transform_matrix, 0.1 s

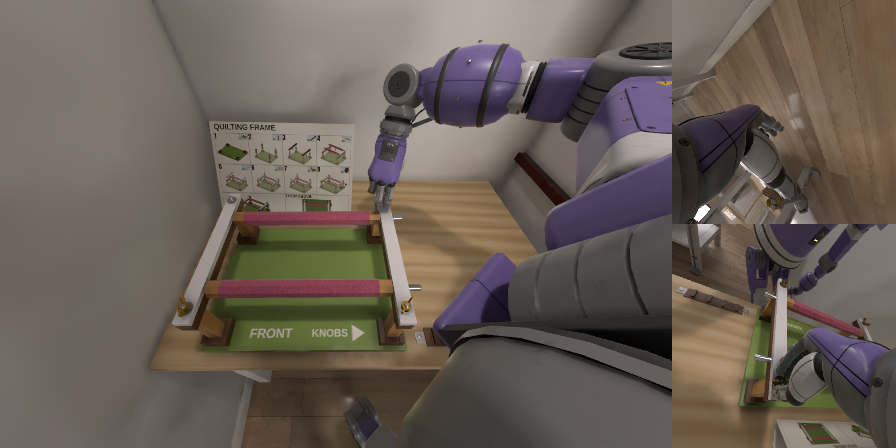R 373 -406 955, 8 -16 -98, -45 87 -18, 17, tips 15 31 124, 23 63 125, 7 63 125, -10 40 66. L -195 247 483, -65 -65 -40, 31 -70 64, 96, tips 15 12 123, 21 -106 124, 4 -106 125, -13 -107 122. Base. Head -40 50. Camera 140 -50 1326, 49 -42 -76, -64 -76 0
right matrix: -0.890 -0.448 0.084 0.373 -0.456 0.875 -0.164 -0.406 0.000 -0.185 -0.983 0.955; gripper: 0.017; thumb: 0.015 0.031 0.124; index: 0.023 0.063 0.125; middle: 0.007 0.063 0.125; ring: -0.010 0.040 0.066
left matrix: 0.696 0.313 -0.646 -0.195 -0.291 -0.699 -0.653 0.247 -0.656 0.643 -0.396 0.483; gripper: 0.096; thumb: 0.015 0.012 0.123; index: 0.021 -0.106 0.124; middle: 0.004 -0.106 0.125; ring: -0.013 -0.107 0.122
base: 0.000 0.000 0.000
head: -0.700 0.868

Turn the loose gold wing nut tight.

right matrix: -1.000 -0.031 0.006 0.372 -0.031 0.982 -0.184 -0.404 0.000 -0.185 -0.983 0.955
left matrix: 0.696 0.312 -0.647 -0.195 -0.292 -0.700 -0.652 0.246 -0.656 0.643 -0.396 0.483
